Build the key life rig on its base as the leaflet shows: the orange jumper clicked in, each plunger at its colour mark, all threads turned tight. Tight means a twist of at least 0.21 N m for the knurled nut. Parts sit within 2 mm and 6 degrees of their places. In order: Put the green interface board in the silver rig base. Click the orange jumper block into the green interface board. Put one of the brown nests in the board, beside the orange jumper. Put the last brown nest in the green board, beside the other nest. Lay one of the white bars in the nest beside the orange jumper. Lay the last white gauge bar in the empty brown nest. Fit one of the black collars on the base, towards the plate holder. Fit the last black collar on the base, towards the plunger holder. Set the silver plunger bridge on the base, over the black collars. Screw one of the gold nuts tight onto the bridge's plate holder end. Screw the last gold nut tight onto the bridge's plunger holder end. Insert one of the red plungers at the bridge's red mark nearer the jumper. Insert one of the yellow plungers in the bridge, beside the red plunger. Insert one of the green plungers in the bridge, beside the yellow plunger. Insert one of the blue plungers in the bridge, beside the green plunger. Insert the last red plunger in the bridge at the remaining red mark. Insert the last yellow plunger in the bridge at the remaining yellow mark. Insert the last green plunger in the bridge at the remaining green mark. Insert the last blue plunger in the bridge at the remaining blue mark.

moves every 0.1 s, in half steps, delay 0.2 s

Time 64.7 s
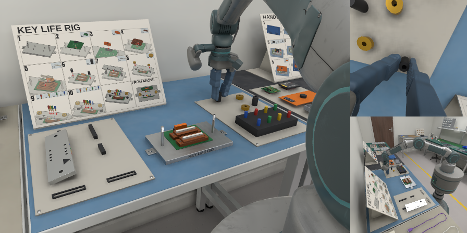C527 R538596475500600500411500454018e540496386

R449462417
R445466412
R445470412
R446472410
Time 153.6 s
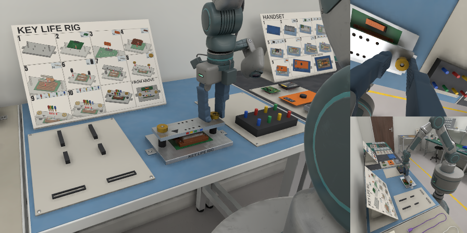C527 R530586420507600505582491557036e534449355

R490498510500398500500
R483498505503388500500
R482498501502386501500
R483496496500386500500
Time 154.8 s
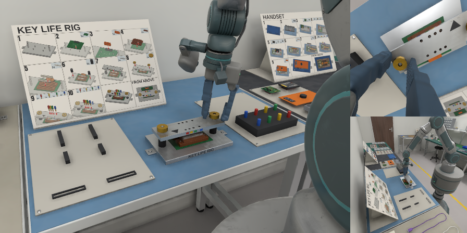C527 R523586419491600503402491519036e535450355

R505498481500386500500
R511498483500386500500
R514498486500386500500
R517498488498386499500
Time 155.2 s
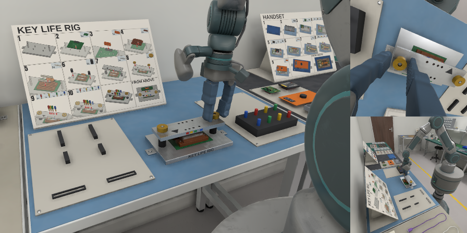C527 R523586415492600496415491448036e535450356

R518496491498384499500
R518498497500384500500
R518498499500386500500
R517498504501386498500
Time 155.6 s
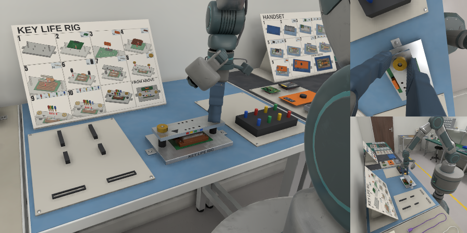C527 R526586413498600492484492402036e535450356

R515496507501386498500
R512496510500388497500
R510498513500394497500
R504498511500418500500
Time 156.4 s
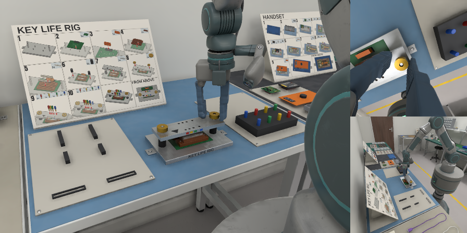C527 R531586417508600498597491478036e534450356

hold
hold
R503496497502504501500
R501496496502522501500
R499496492500548500500
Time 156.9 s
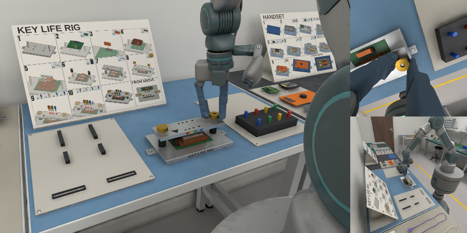C527 R531586417508600498597491479025e533450356

R496496489500580500500
R493496487500604500500
R492496488500612500500
R488496490500614500500
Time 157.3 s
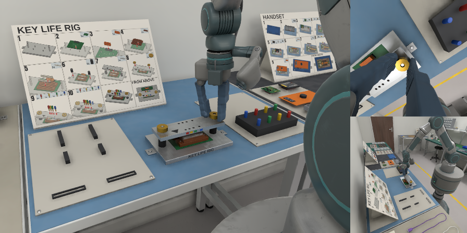C527 R530587416507600496585492447025e534450356

R488496493499614502500
R485496496499614502500
R486496499500614500500
R486496501500614500500
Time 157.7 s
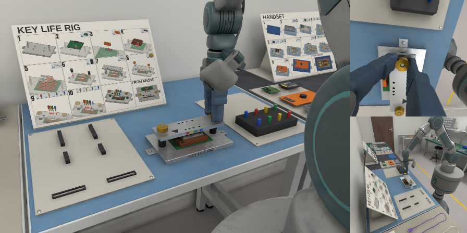C527 R528587414501600492517492402025e534451357

R488496506499614502500
R489496507502614501500
R491496508502614501500
R494496511500614500500
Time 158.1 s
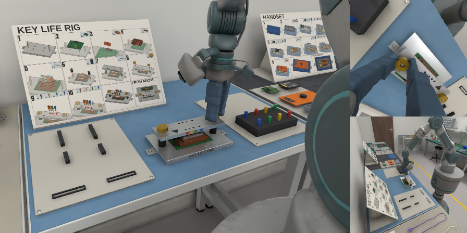C527 R525587415494600493437491423025e535451357

R496496512499616502500
R500496513502616501500
R503496513502614501500
R507496511502614501500
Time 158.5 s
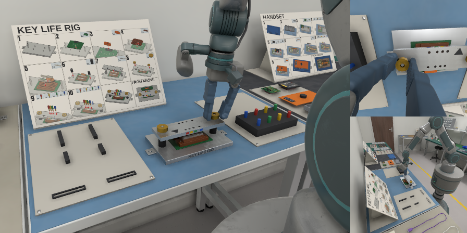C527 R524587417491600499401491486025e536450356

R508496509502614501500
R509496508500614500500
R512496504500614500500
R513496503500616500500
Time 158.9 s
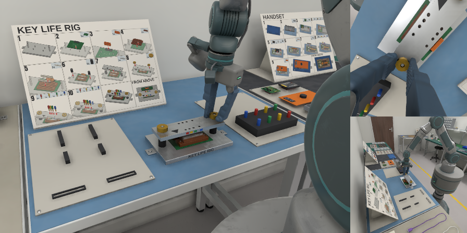C527 R525587420494600507433491573025e535449355

R514496499500616500500
R514494496501614498500
R513494493500612500500
R512494492500606500500
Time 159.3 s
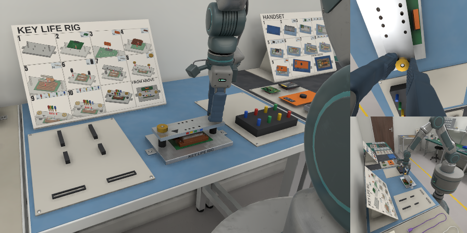C527 R527587421499600509501491600025e534449355

R509494492500584500500
R505494494500558500500
R504494495500530500500
hold
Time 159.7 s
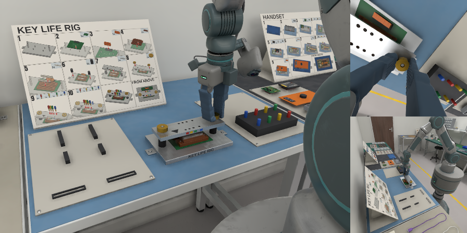C527 R530587420506600507572491569025e534449355

hold
R501494498500500500511
hold
hold
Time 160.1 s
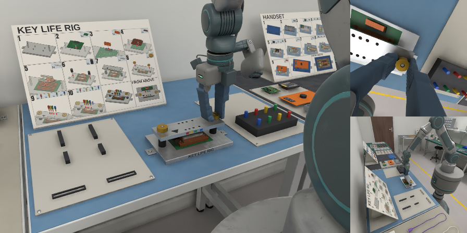C527 R530587420507600505584491554025e534450355

R500498497
R498500499500496500500
R502498504500476500500
R501496508500450500500
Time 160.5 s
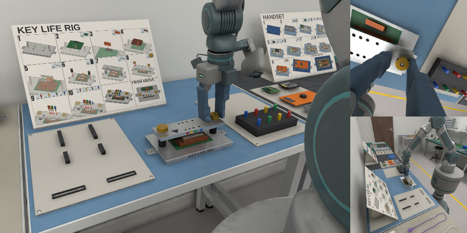C527 R530586420507600506584491554036e534449355

R497498510500420500500
R488498508500398500500
R483498505501388498500
R483496502503386500500
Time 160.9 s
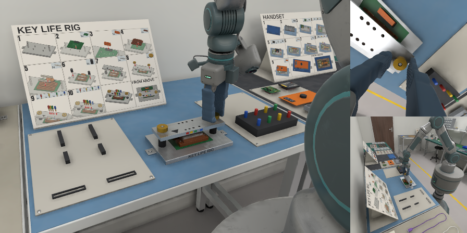C527 R530586422504600508551491585036e534450355

R484496497502386501500
R484498495500386500500
R483498489500384500500
R486498486500384500500
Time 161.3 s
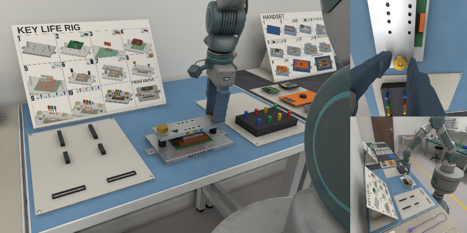C527 R526586422498600509480490598036e535449355

R490498484499386502500
R491498482499386502500
R495498481500384500500
R499498479500384500500
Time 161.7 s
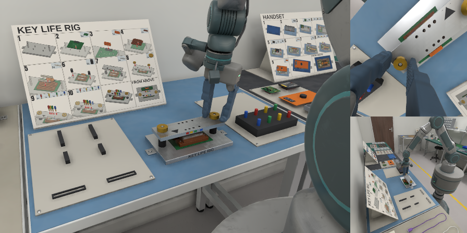C527 R523586420492600504409491540036e535450355

R504498480499386502500
R507498482499386502500
R511498483500386500500
R514496486500386500500
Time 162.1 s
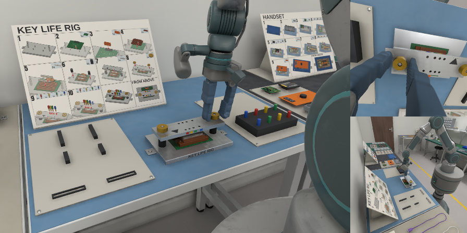C527 R523586416492600497410491457036e535450356

R516496487500386500500
R516498493500386500500
R518498497500386500500
R518498499498386499500
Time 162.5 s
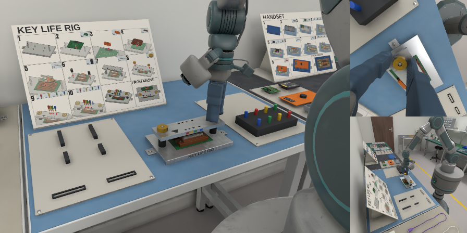C527 R526586413497600492474492404036e535450356

R517498504500386497500
R517498508501386498500
R515498510500388500500
R511496512500394500500
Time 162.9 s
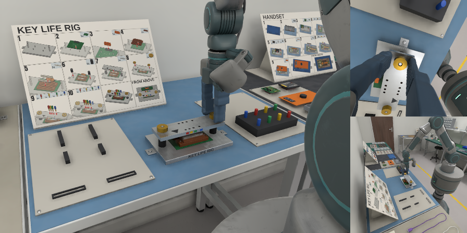C527 R529586414504600492546492412036e534450356

R501498511501416498500
R497498507501442498480
R495498503500472500500
R499496502500492500500
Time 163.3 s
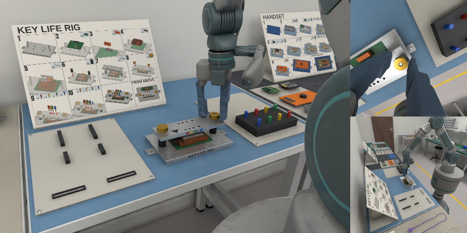C527 R531586416508600498596491472036e534450356

hold
hold
hold
R503498497502504501500
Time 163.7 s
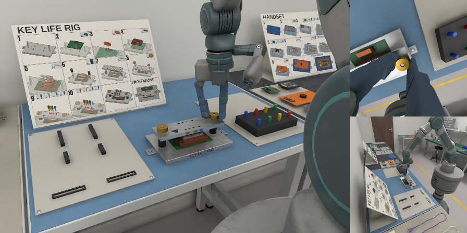C527 R531586417509600498597491480025e533450356

R499498494502524501500
R499498492500550500500
R496498489500580500500
R493498487500602500500
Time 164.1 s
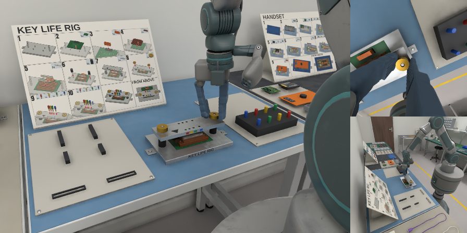C527 R530586417508600498596492473025e533450356

R492496488500612500500
R488496490500614500500
R488496493499614502500
R487496494499614502500
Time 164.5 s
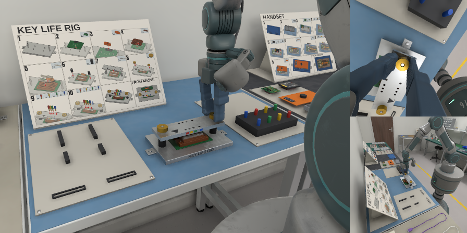C527 R529586415505600493556492417025e534451357

R486496499500614500500
R486496501500614500500
R487496503502616501500
R489496507502616501500
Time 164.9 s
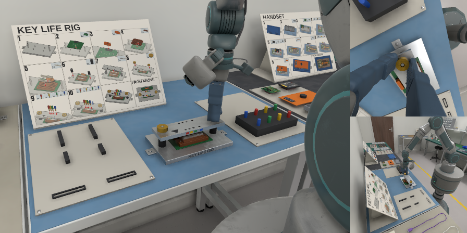C527 R526586415497600492464491407025e535451357

R491496508500614500500
R494496511500614500500
R497496510502614501500
R498496512502614501500
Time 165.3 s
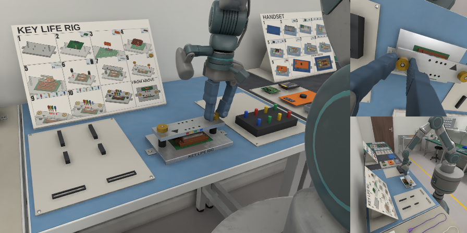C527 R524587417492600497406491466025e536450356

R501496511502614501500
R504496511500614500500
R508496509500614500500
R509496508500614500500
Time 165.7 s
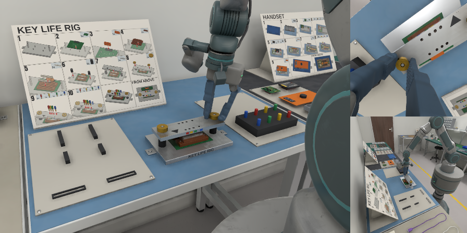C527 R524587419492600505413491548025e536449355

R512496504500614500500
R513496503500616500500
R513496500500616500500
R513496497500614500500
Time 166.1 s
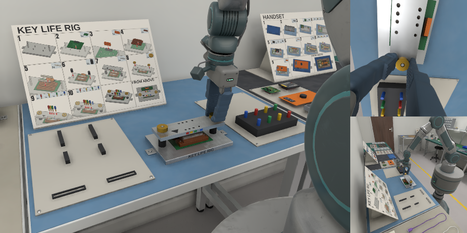C527 R526587421498600509479491597025e535449355

R512496494500612500500
R512496492500606500500
R509496492500584500500
R505496494500558500500
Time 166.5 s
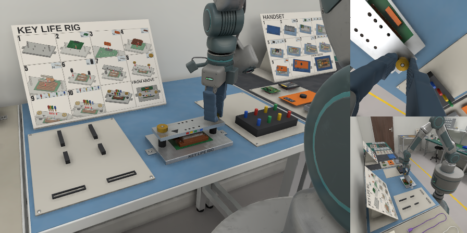C527 R529587421505600508559491581025e534449355

R502496494500530500500
hold
hold
R501496498500500500511
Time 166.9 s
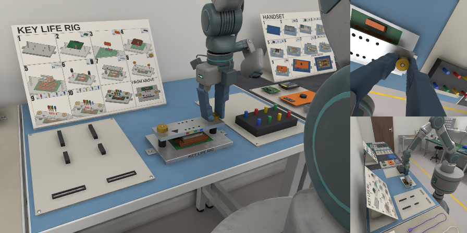C527 R530587420507600506583491554025e534450355

hold
hold
hold
R500498500500496500500
R500498503500476500500
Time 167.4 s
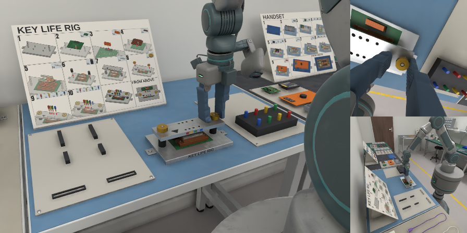C527 R530586420507600506584491554036e534449355

R501498508500452500500
R497498510500424500500
R490498510500402500500
R485496506501392498500
